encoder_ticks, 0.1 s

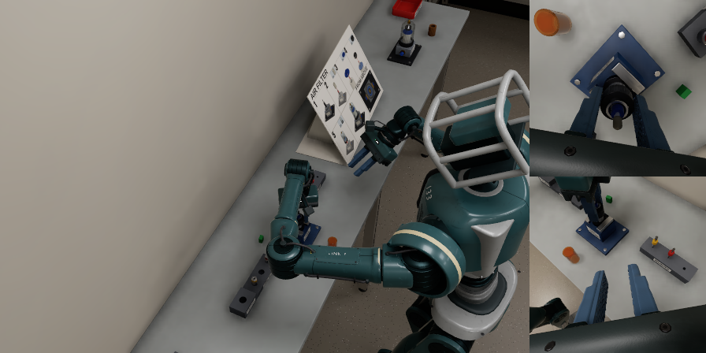R joints 30 30 -23 135 -123 92 -4, 401 -80 195, 41 58 -70, 87 -48 11, 25. L joints 83 30 -90 94 -97 87 -164, 476 108 93, 0 0 -100, 74 68 0, 36. Torso joints 458. Base. Camera -209 1053 1549, 44 -52 -74, -79 -61 -5
2390,2394,1781,3589,650,3094,2004,25,2990,2391,1026,3114,950,3039,185,36,458,0,0,2048

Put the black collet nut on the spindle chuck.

2391,2394,1781,3589,650,3094,2005,25,2988,2391,1026,3114,948,3038,191,49,458,0,0,2048
